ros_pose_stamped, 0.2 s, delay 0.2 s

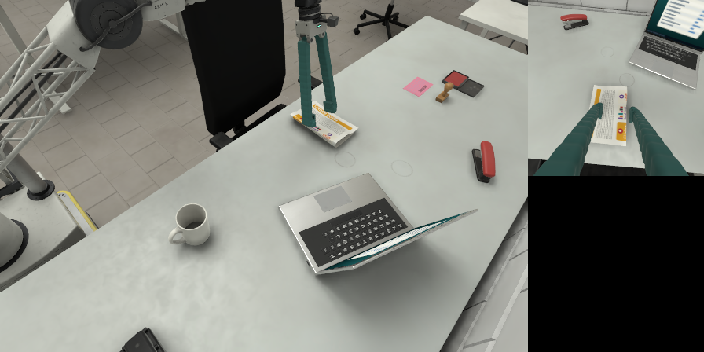R 511 1043 826, 34 -1 -94, -3 -100 0, 86. Camera 943 306 1535, -41 45 -79, 70 71 4
pose: {position: {x: 0.5114, y: 1.0428, z: 0.8263}, orientation: {x: 0.984, y: -0.014, z: 0.175, w: 0.002}}
gripper: {position: 0.0865}

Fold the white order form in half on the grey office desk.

pose: {position: {x: 0.5142, y: 1.0562, z: 0.8236}, orientation: {x: 0.991, y: -0.006, z: 0.130, w: -0.001}}
gripper: {position: 0.1342}
